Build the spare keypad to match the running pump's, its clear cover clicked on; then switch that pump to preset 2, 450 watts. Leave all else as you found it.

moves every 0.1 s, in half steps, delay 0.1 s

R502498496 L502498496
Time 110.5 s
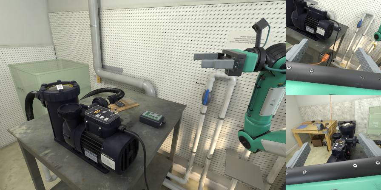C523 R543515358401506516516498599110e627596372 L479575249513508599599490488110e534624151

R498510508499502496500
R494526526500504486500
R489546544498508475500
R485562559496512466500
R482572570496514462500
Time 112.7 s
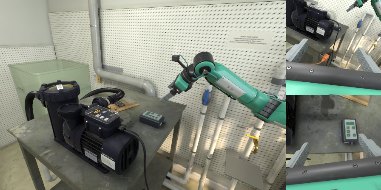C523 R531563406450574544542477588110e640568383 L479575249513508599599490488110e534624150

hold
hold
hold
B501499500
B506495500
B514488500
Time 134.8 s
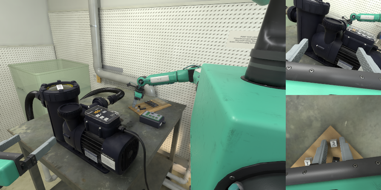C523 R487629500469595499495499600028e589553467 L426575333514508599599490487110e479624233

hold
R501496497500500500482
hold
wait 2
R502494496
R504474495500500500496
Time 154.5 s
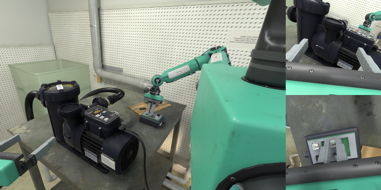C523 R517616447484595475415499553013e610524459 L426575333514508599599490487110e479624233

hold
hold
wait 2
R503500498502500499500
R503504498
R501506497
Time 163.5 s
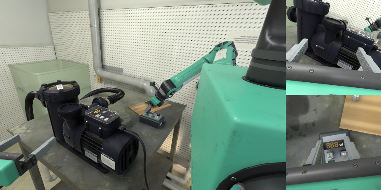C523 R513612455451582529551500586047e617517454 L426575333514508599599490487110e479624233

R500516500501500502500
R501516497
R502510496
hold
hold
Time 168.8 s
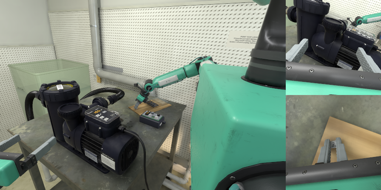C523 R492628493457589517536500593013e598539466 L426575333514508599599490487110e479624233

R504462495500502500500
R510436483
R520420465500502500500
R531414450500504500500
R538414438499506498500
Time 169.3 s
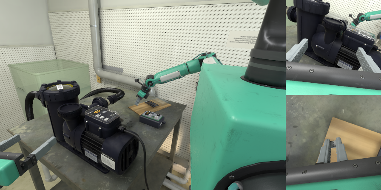C523 R494617490458589517538500593013e602531464 L426575333514508599599490487110e479624233

R544426426499508498500e545436470
R552446416498508501500e544440465
R556468408498510501500
R558488405499510498500
R558504405499510498500
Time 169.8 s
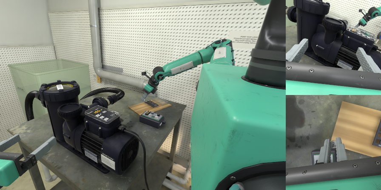C523 R507601470459589520545500590013e614513455 L426575333514508599599490487110e479624233

R556516408500508500500
R549524418500506500500
R540530434499506498500
R527536458
R514538478
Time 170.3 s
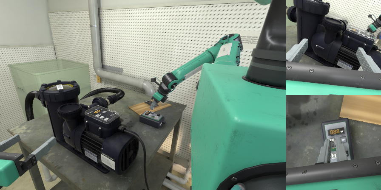C523 R520606449461589524551500586013e619508450 L426575333514508599599490487110e479624233

R506528491
R502512496
hold
hold
hold
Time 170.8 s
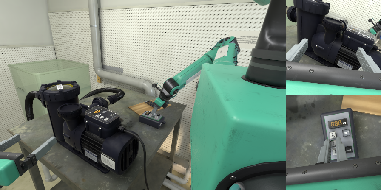C523 R522612446461589523552500586013e618511452 L426575333514508599599490487110e479624233

R501504497499500503500
R501512497501498504500
R502516499
R502518499
hold
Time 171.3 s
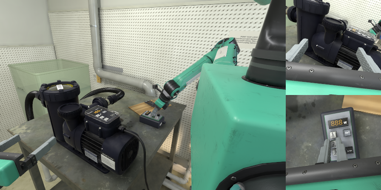C523 R522614446460589523551501586013e618513453 L426575333514508599599490487110e479624233

R501502497
hold
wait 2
R502500499502500499500
R502502499
R502506499
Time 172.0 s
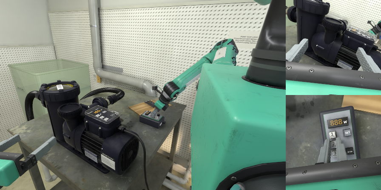C523 R521616446460589523551500586013e617514454 L426575333514508599599490487110e479624233

R503506498
R502502496
hold
hold
R501498497499500498515
hold
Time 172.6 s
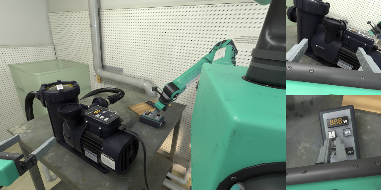C523 R521617446460589524551500586013e616515454 L426575333514508599599490487110e479624233

hold
hold
R502494499
R501476502
R501458509501502502500
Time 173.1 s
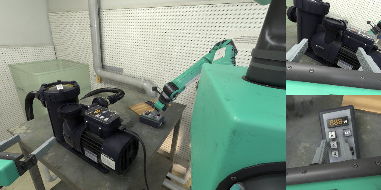C523 R521617446461589523551500586028e616515454 L426575333514508599599490487110e479624233

R502450535501506502500
R503454565504512502500
R504464587504514502500
R503474600505516504500
R504482606505518504500
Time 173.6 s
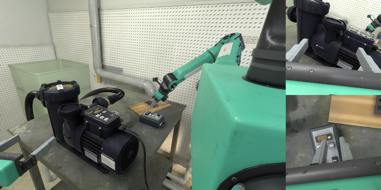C523 R522606462462588528558499581028e620507449 L426575333514508599599490487110e479624233

R503488604506518505500
R505496603506518505500
R505502603505516507500
R505512603505516507500
R504522599505516504500
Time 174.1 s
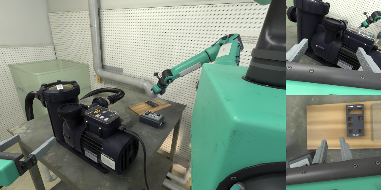C523 R523605491462585538570500571028e619507450 L426575333514508599599490487110e479624233

R503532590505514504500
R504540577505510504500
R505542560504508502500
R503540544504506502500
R503538522
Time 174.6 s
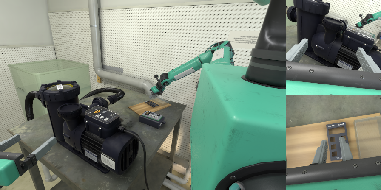C523 R523615512464583544577500563028e614516456 L426575333514508599599490487110e479624233

R502532506
R502516499
R501502497
hold
hold
R504498495500502500540
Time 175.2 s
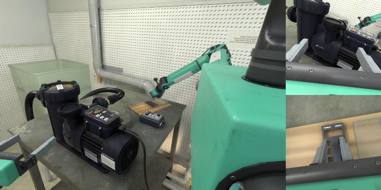C523 R523621514464582545578500563028e611521458 L426575333514508599599490487110e479624233

R504500495498502501540
R502502496500500500540
R502504499500500500525
R502510499
R500514500
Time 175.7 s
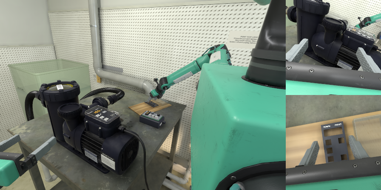C523 R523622514464582545578500562068e611521458 L426575333514508599599490487110e479624233

R499518498
R497518499
R498514501
R500508500
hold
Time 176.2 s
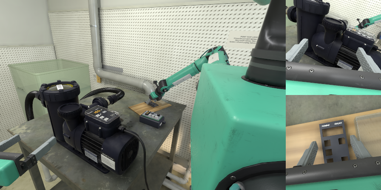C523 R523627515464582544578501562074e609524460 L426575333514508599599490487110e479624233

hold
hold
R502498499500500500476
hold
hold
hold
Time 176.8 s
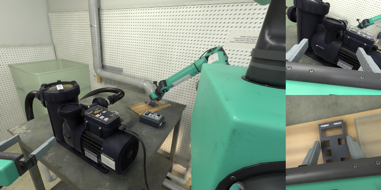C523 R523627515464582544578500562060e609525460 L426575333514508599599490487110e479624233

R501486494
R501464494
R500442483501498502500
R500428461500494500500
R498424441500490500500
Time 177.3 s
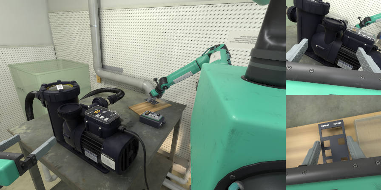C523 R523619513464582544578501563059e611521458 L426575333514508599599490487110e479624233

R498424429500488500500
R495432419500486500500
R496446409499484498500
R496464399497482499500
R496480394498482501500
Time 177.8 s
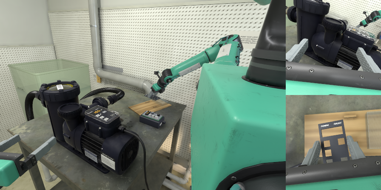C523 R522602492459582539569500572059e619508450 L426575333514508599599490487110e479624233

R496494391500482500500
R496504391500480500500
R497512396498482501500
R497518403498486501500
R497524415500488500500
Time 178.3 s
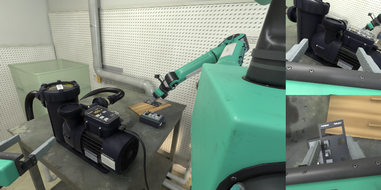C523 R520603464453582532556500583059e624507446 L426575333514508599599490487110e479624233

R498530433500490500500
R498534455
R501534477500498500500
R502526492
hold
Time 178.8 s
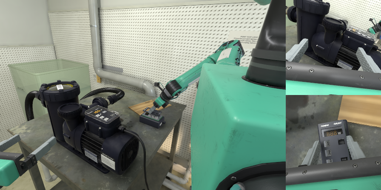C523 R520612452451582529552500586059e623515450 L426575333514508599599490487110e479624233

hold
hold
R502504496
R503508498
R502506499
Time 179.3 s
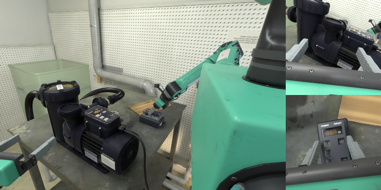C523 R520614452451582529551500586059e622516451 L426575333514508599599490487110e479624233

hold
hold
hold
R502498496497500499500
R502498496497502499500
R501500497
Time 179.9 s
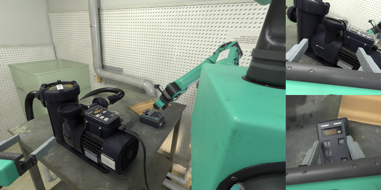C523 R520614452451582529552501586059e622517451 L426575333514508599599490487110e479624233

R501506497
R502508499
R502510499
R502510496
hold
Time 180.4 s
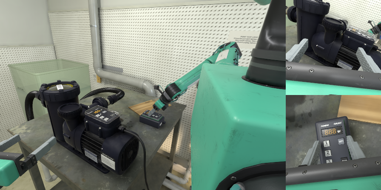C523 R520616452452583529552501585059e621518452 L426575333514508599599490487110e479624233

hold
hold
R502498499500500500529
hold
hold
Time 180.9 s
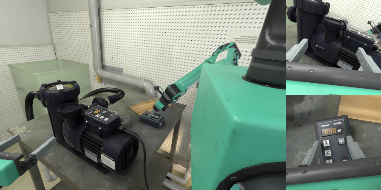C523 R520617452452583529552501585067e621518452 L426575333514508599599490487110e479624233

hold
R501494497
R502476499
R505458507
R513452533499504498500e512450475
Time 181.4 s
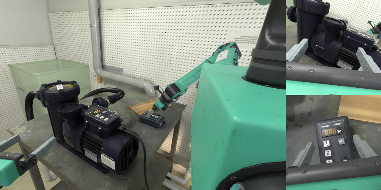C523 R520615452452583529552501585088e622517452 L426575333514508599599490487110e479624233

R523456562498508497500
R528464583497512495500
R530472593498514497500
R532480597498514497500
R533486598498514497500
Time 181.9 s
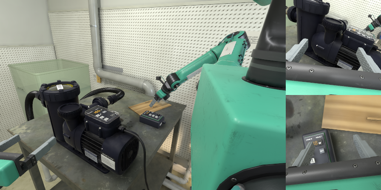C523 R525605469457585530559501581088e623503445 L426575333514508599599490487110e479624233

R535492597497514495500
R535496597497514495500
R535502597498514497500
R534510596498514497500
R533520594499514496500
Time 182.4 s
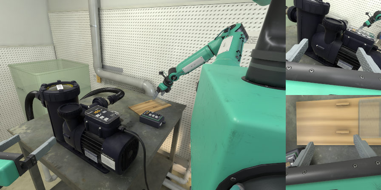C523 R534604496464587532569502573088e618497445 L426575333514508599599490487110e479624233

R533528591499514496500
R530534583501512497500
R526538574501510497500
R522540557501506497500
R517538542502504499500
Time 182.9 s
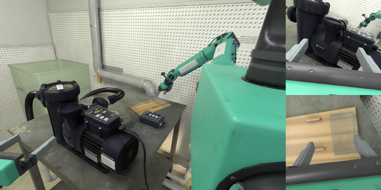C523 R542613520470589534576501564088e614507452 L426575333514508599599490487110e479624233

R510534522502504499500
R505530507
R502516499
R502504496
R502498496
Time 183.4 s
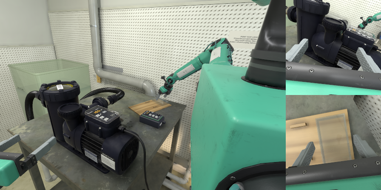C523 R543622526472589535578500563088e611514456 L426575333514508599599490487110e479624233

hold
R501500497
R501512497
R499524498
R500526500
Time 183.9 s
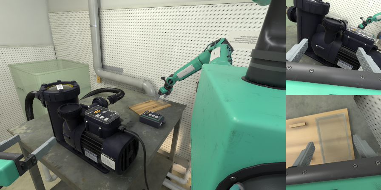C523 R544623526472589535578500562088e611514457 L426575333514508599599490487110e479624233

R500520500
R499514498
R502508499
R502502499
hold
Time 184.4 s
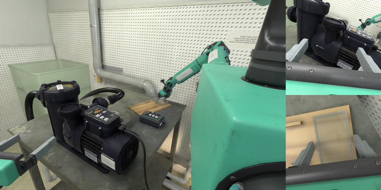C523 R543629526472589535578500562088e609517458 L426575333514508599599490487110e479624233

hold
hold
R501498497500498500476
hold
hold
hold
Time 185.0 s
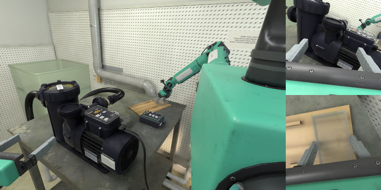C523 R543629526471589535578500563073e609518459 L426575333514508599599490487110e479624233

R502484496
R500462493
R496438481500498500500
R489426459500496500500
R483420439500492500500e525448469
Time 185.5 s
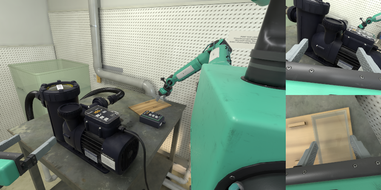C523 R543622525471589535577500563073e611513456 L426575333514508599599490487110e479624233

R479422427498490501500e527450465
R476428419498490501500e524450464
R475438410498488501500
R472452403498486501500
R469466395500484500500
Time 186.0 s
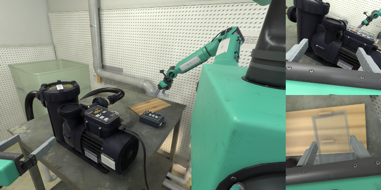C523 R537603506468589532572500570073e617498447 L426575333514508599599490487110e479624233

R468482393499484498500
R467494392497484499500
R469504390498484501500
R470510392499486503500
R469514395499486503500
